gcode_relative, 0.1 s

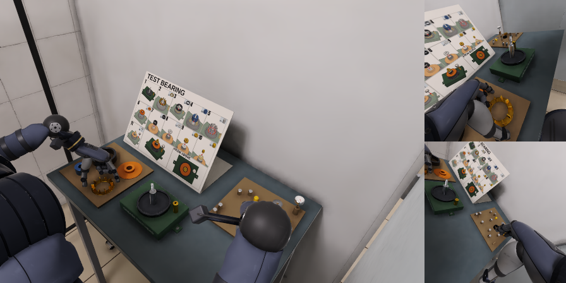R 371 -422 1033, 0 -1 -100, 94 34 0, 96, tips 15 -12 123, 21 106 124, 4 106 125, -13 107 122, -28 104 102. L 419 104 865, -24 -24 -94, -71 71 0, 59, tips 15 4 124, 15 -98 125, 6 -44 74, -10 -40 66, -22 -38 59. Base. Camera 20 -510 1568, 70 37 -62, 51 -86 6

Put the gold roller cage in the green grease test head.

T2 G91 G1 X-0.5 Y0.3 Z-1.3 A0.0 B0.0 C0.0 S59.7
